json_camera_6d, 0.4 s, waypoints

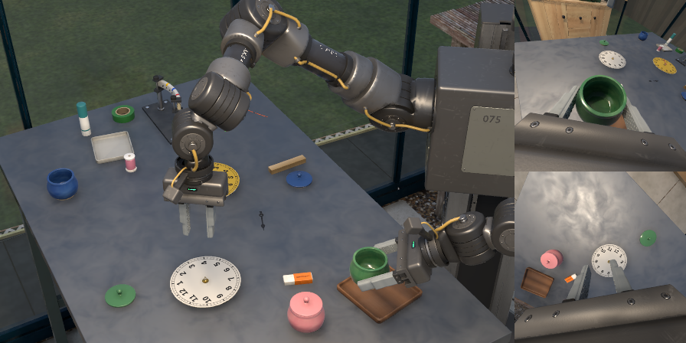R -110 108 1516, 1 83 55, -98 -9 15, 36. L 207 185 1525, -84 32 44, 18 -61 78, 73. Camera 1244, -3 -79 -61
{"right": {"position": [-0.110, 0.108, 1.516], "rotation": [-0.176, 0.545, -0.820, -0.984, -0.087, 0.154], "gripper": 0.036}, "left": {"position": [0.207, 0.185, 1.525], "rotation": [-0.514, -0.729, -0.452, 0.177, -0.606, 0.776], "gripper": 0.073}}

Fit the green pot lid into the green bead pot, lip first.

{"right": {"position": [-0.235, 0.133, 1.577], "rotation": [-0.175, 0.508, -0.843, -0.985, -0.088, 0.152], "gripper": 0.036}, "left": {"position": [0.207, 0.185, 1.524], "rotation": [-0.514, -0.729, -0.452, 0.177, -0.606, 0.775], "gripper": 0.063}}
